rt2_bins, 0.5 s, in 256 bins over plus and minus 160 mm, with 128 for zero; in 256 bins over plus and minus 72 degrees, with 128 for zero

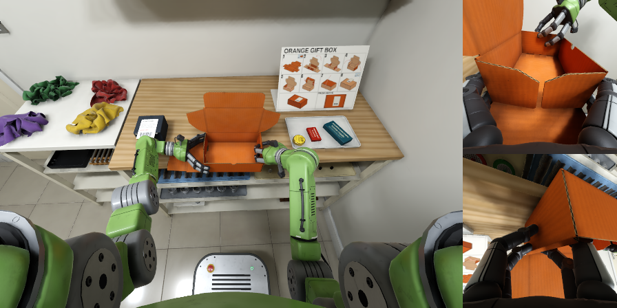R 547 -123 947, 66 34 -67, -45 89 0, 8, tips 18 -9 144, 18 15 145, -18 2 144, -18 -21 146. L 551 95 918, 2 -98 -21, -100 -2 0, 126, tips 18 87 137, 18 -85 139, -18 -87 138, -18 86 139. Base. Head 0 56. Camera 104 0 1572, 56 0 -83, 0 -100 0

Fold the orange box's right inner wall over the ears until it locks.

0 126 131 131 118 148 101 255 128 129 127 128 131 130 128 128 128 128 126 129 128 128 128 128 128 128 0 128 133 125 128 121 124 128 120 124 128 136 123 128 128 128 128 128
